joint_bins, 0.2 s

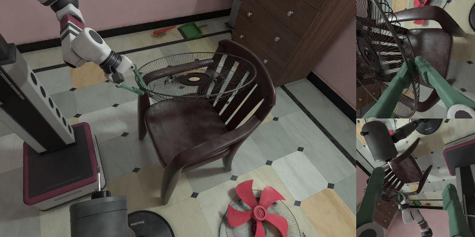R joints 76 3 45 -139 111 -106, 527 54 1114, -9 40 -91, -68 -69 -24, 100. L joints -36 27 124 -13 -71 -152, 219 485 859, 31 56 -77, 35 -82 -45, 1. Torso joints 808. Camera 696 385 1379, -51 27 -82, 39 92 6

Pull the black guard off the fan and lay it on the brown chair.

128 128 129 128 129 128 255 128 129 127 128 128 128 0 112
